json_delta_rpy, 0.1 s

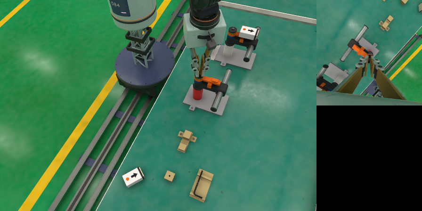R 513 622 189, 0 0 -100, 51 -86 0, 8. Camera 1101 797 922, -44 -29 -85, -43 90 -9

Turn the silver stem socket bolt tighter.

{"arm": {"position": {"x": 0.0, "y": -0.1, "z": 0.0}, "rotation": {"roll": 0.0, "pitch": 0.1, "yaw": -8.9}, "grip": 0.00}}
